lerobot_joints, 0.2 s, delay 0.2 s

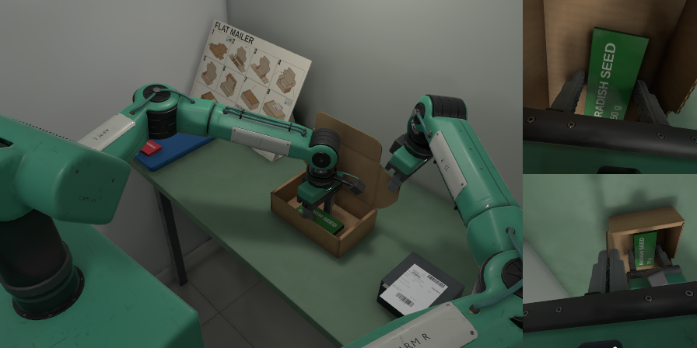R joints 100 29 -93 72 -72 83 -42, 718 -136 163, 2 26 -96, -100 9 0, 2. L joints 93 14 -102 77 96 -80 -34, 654 12 16, -1 -1 -100, -100 9 1, 63. Torso joints 517. Base. Camera -17 -411 826, 57 51 -65, 65 -76 -3
{"right_j1.pos": 99.7, "right_j2.pos": 29.1, "right_j3.pos": -92.9, "right_j4.pos": 72.0, "right_j5.pos": -72.4, "right_j6.pos": 82.8, "right_j7.pos": -42.0, "right_grip.pos": 2, "left_j1.pos": 92.7, "left_j2.pos": 13.8, "left_j3.pos": -101.8, "left_j4.pos": 76.5, "left_j5.pos": 95.8, "left_j6.pos": -79.6, "left_j7.pos": -33.5, "left_grip.pos": 57, "t1.pos": 517.4, "forward.pos": 0.0, "left.pos": 0.0, "turn_left.pos": 0.0}

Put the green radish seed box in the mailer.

{"right_j1.pos": 99.6, "right_j2.pos": 29.1, "right_j3.pos": -92.9, "right_j4.pos": 72.0, "right_j5.pos": -72.3, "right_j6.pos": 82.7, "right_j7.pos": -42.1, "right_grip.pos": 0, "left_j1.pos": 93.7, "left_j2.pos": 13.9, "left_j3.pos": -101.0, "left_j4.pos": 77.0, "left_j5.pos": 96.4, "left_j6.pos": -80.8, "left_j7.pos": -33.3, "left_grip.pos": 57, "t1.pos": 517.5, "forward.pos": 0.0, "left.pos": -0.1, "turn_left.pos": 0.0}
